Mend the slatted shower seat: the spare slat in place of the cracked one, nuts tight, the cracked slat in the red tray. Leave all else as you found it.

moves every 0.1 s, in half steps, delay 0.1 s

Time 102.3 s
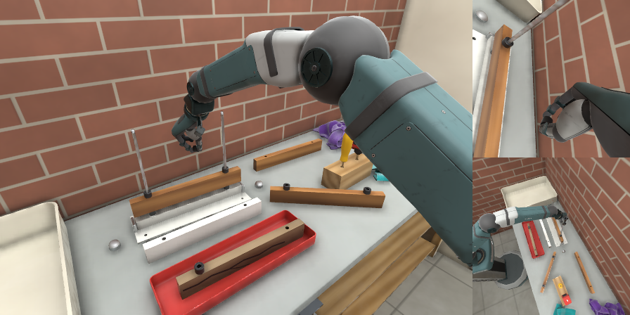C528 R467585425525590536407512535001t515536625i521560627m506543574e531511331

R564522424510498503500
R579526424512498503500
R586530435512500503500
R595532447510504503500
R600532459510508503500
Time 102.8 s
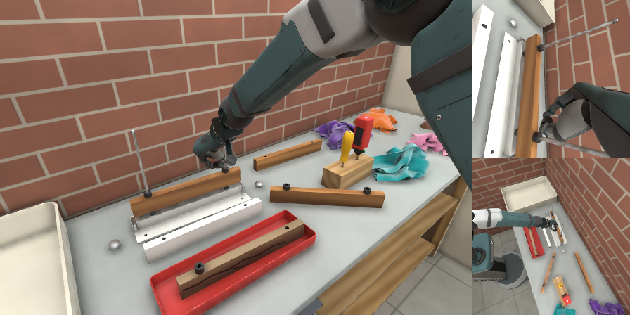C528 R485590408522586546406506535001t515536625i521560627m506543574e542493318

R602532468510508501500
R604532475512510501500
R607532480512512501500
R608530484512514501500
R609530487511514499500
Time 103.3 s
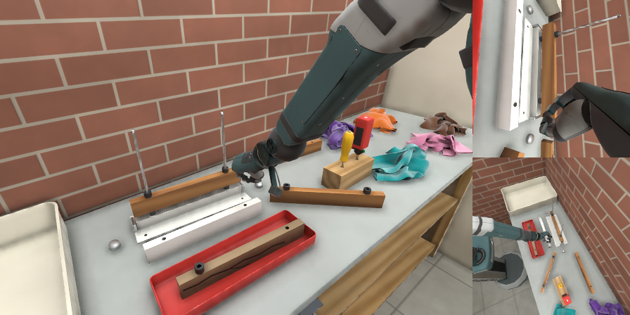C528 R511598401524582552410499543001t515536625i521560627m506543574e551486313

R609530488513516499500
R609530489513516499500
R609530489513518499500
R608530490513518497500
R608532490513520497500
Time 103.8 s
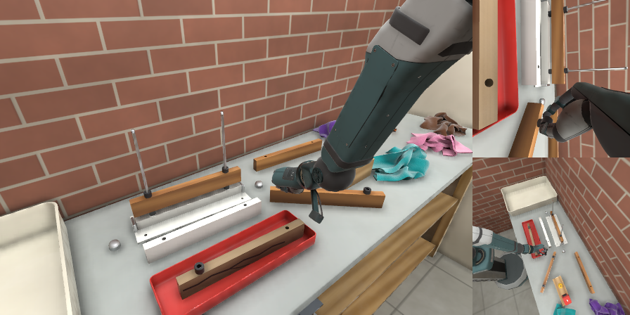C528 R538605398532575557417494555001t515536625i521560627m506543574e558486315

R606538490511520497500
R598546490511518497500
R574562494512514495500
R547572496511508497500
R523566498
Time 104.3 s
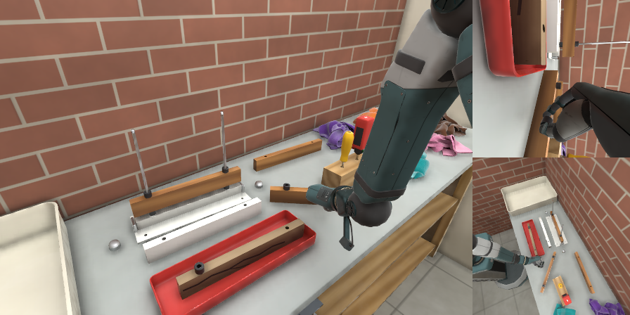C528 R561617395542568559425489566001t515536625i521560627m506543574e564493328

R509548498
R502524499501500498500
hold
R502504501t500502500
hold
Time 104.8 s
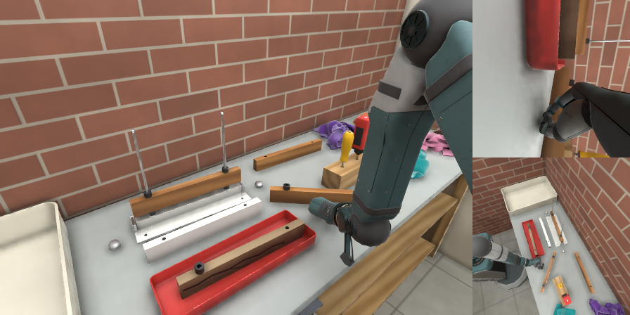C528 R563625395543567561426488566001t515535625i521560627m506543574e564503338

Rt500497499i500502500
Rt501498499i499502500
Rt502498499
Rt501496500i499502500
Rt499494500i500502500
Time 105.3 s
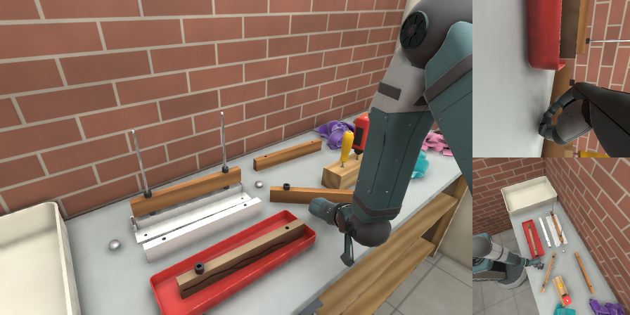C528 R563626395543567561426488566005t516532624i520561627m506543574e564503338

Rt499492501i501502500
Rt500492501i501503500
Rt501492501i502504501
Rt501491500i501505501
Rt501491500i502505501
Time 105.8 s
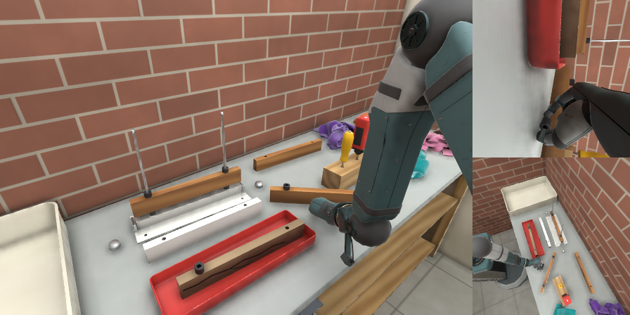C528 R563626395544567561426488566016t514523625i521563627m506543574e565503338

Rt501491500i502505501
Rt501492500i502505501
Ri501506501
R498498501
R494476507496500501500
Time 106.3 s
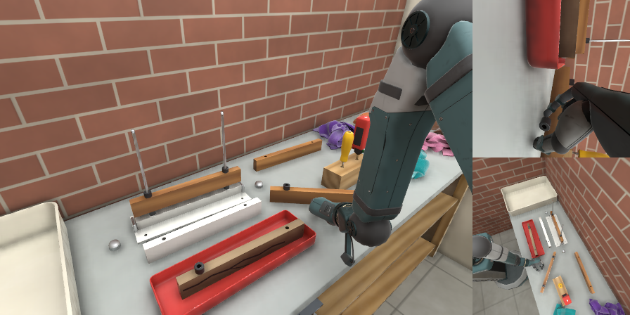C528 R563625395544566561426488566027t514512625i522566627m506543574e565503338

R491450512493500502500t502508500i499505501
R490430514482504505500i499503500
R492428514471508509500t501507500
R494434513468510510500i500502500
R495446509473508507500i500502500
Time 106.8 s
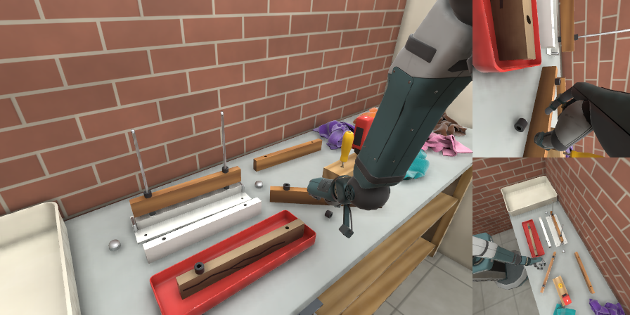C528 R561612398542577549428495570024t516519625i521572628m506543574e566491324

R498468506484506504500i500502500
R499488504493502502500i500502500
Ri500502500
Ri500502500
Ri500502500
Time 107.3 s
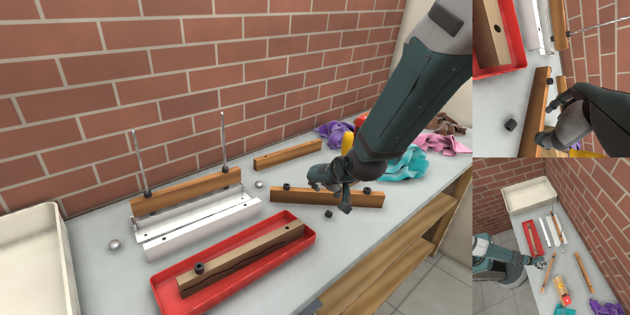C528 R561607399541582539431500572025t516520625i521575628m506543574e567485315

Ri500502500
R501502498i500502500
Ri500502500
Ri500502500
Ri500502500
Ri500502500
hold
R500488500
R500468500
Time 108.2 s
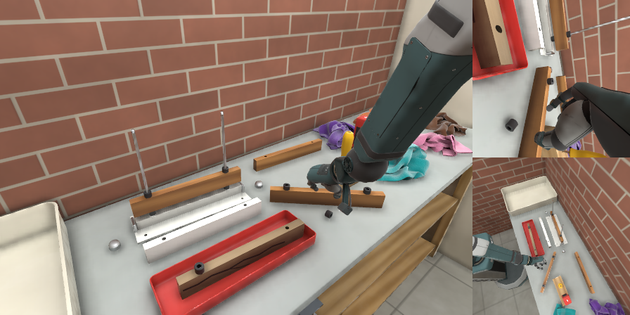C528 R561607398541582539431500572027t516520625i521580628m506543574e567485315

R500450500i500501500
R500444500
R500456500
R500478500
hold
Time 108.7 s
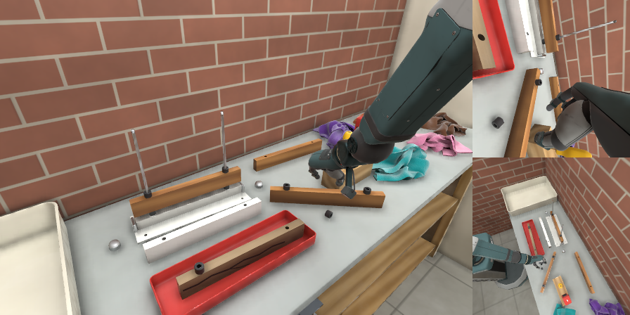C528 R561596398541582540431500572028t516520625i521581628m506543574e568481306

hold
hold
Rt500497500i500504500m500500504
Rt499487501i501512499m499502520
Rt499476500i502520498m499523541
Rt499473499i502517498m500555544
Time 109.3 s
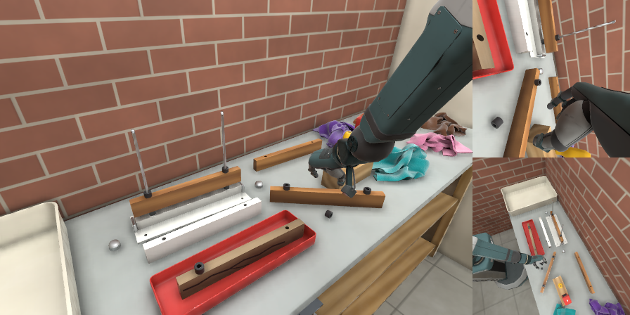C528 R561596398541582540431500572040t516512626i522589627m505543588e568480306

Rt500480497i502513497m501553528
Rm501536509
Rt500496499m501518500
hold
hold
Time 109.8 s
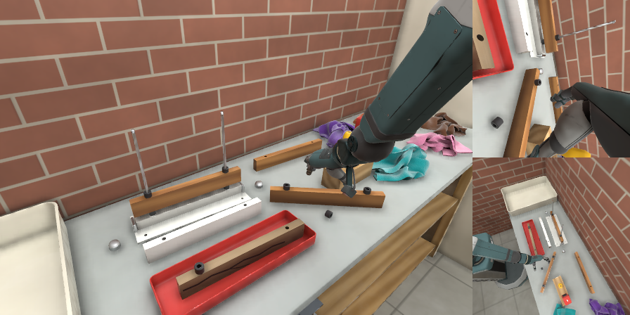C528 R561596398541582540431500572096t515488623i524606624m506604626e568481306

R497500534499502502500t500515501i500490501m500490499
R494502569501504504500t500517501i500488501m500488499
R489504599502506507500t500515501i500487500m500488500
R487502608502508509500t500513500i500489500m500487500
R486500612503510511500t500513500i500488500m500488500
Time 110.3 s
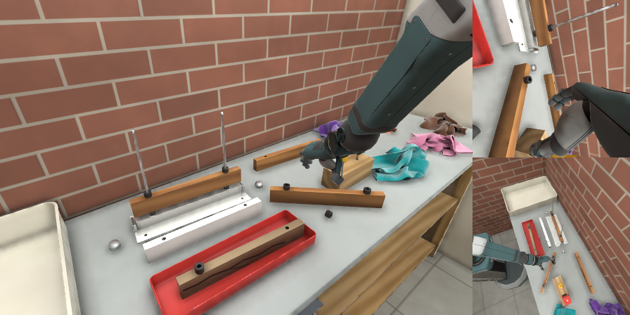C528 R559596413540583539433497574073t515505624i524592625m506593625e567484313

R487500615503510511500t500506500i500488500m500488500
R487502617503508511500t500504500i500495500m500495500
R487500615504508509500t500503500i500495500m500495500
R485500614505508512500t500501500i500499500m500499500
R487500615505508512500t500505500i499496500m500497500
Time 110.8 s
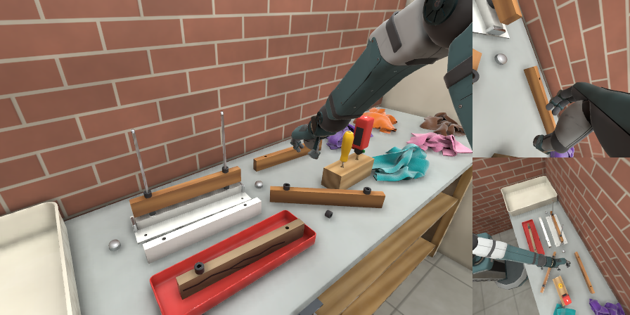C528 R556597442535586537440491579049t515515624i524579625m506580625e565496331

R487502617503508511500t500501500i500499500m500499500
R487502617503508511500t500505500i500497500m500497500
R487502617505508512500t500499500i501500500m500499500
R488502613505508512500i500501500
R488508596504506509500i500501500
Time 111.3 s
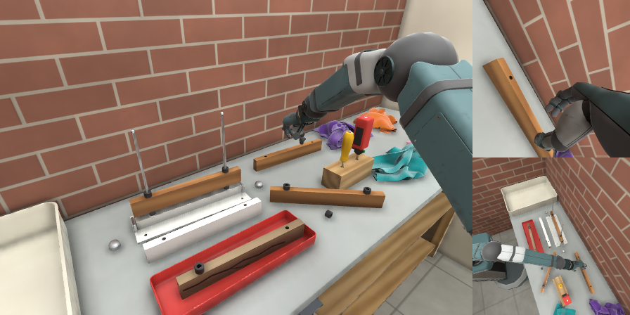C528 R552598471529589536448483584044t515518624i524576625m506577625e564517348

R490518574504506507500
R494536544
R499550518503502503500
R499538504
hold
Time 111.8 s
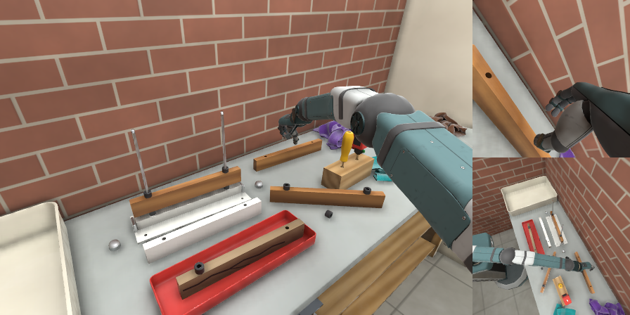C528 R551606484526590536452480585046t515516624i524577625m506577625e563540357

R500502500
R500500500
R500504500t500505500i500495500m500495500
R500520500
R502538501499502502500t500505500i500495500m500495500
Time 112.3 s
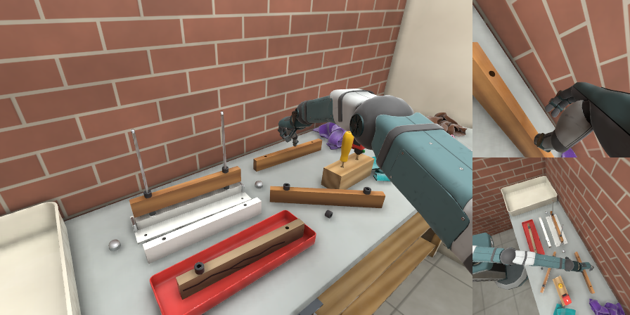C528 R551607484526589537452479585041t515519624i524575625m506575625e563541357

R502554501i500498500m500499500
R502556499t500507498i499497499m500497499
R501552498t500502500i500498500m500499500
R500540500t500504500i500497500m500497500
R500522500t500498501i500501501m500501501
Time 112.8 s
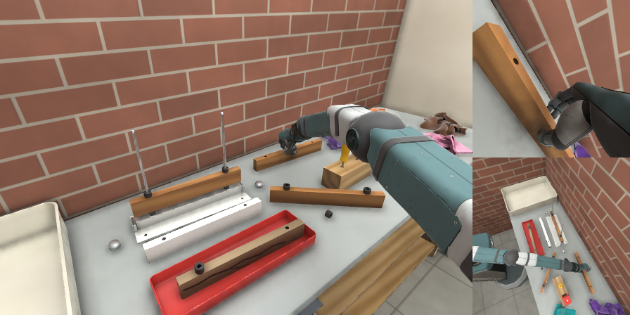C528 R551620484525590536453479586031t515525624i524570625m506570625e563549359

Rt500498500i500501500
R500498500
hold
Rt500505500i500495500m500495500
Rt500504500
Rt500504500i500495500m500494500
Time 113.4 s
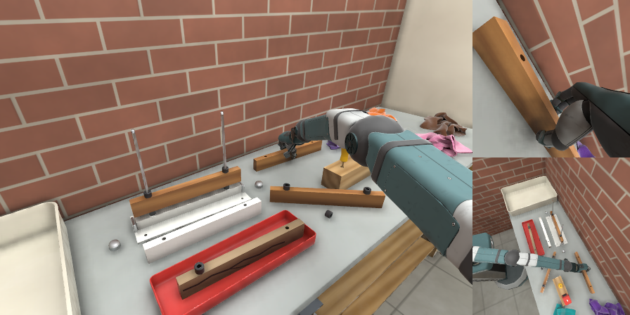C528 R551622484525590536453479586031t515524624i524569625m506570626e563551359

Rt500504500i500495500m500494500
Ri500495500m500494500
Rt500499500i500495500m500499499
Rt500501500i500499500m500498499
Rt501513497i499495498m500493497
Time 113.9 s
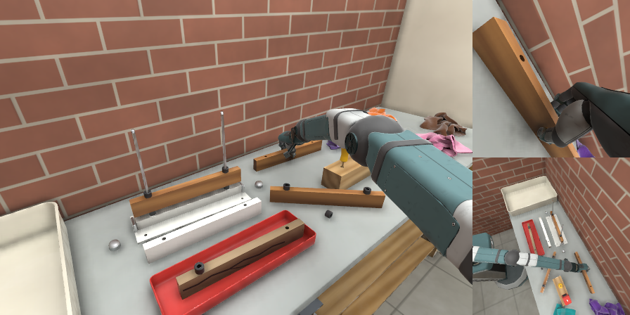C528 R551621484525590536453479585020t515528624i524562626m506564626e563551359

Rt502525492i498490496m499487495
Rt503532487i498485494m499484493
R500496500
R500470500t504531487i497485494m499484493
R498436499
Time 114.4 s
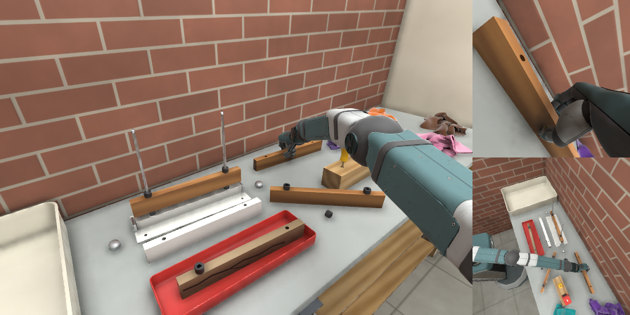C528 R551622484526590536453479586017t515530624i524561625m506562625e563551359

R495404496498504506500
R491390489497506510500
R479388480496508513500
R467392468496506513500
R454404456496504513500t501531487m501486494
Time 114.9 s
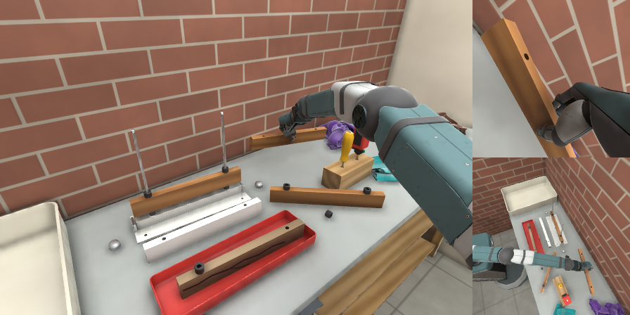C528 R549600482521592534457478587016t517530624i522561625m505561625e563535356

R444414447496502513500
R435424441496500513500
R432430438494500513500
R431434435494498513500
R431434435494498513500
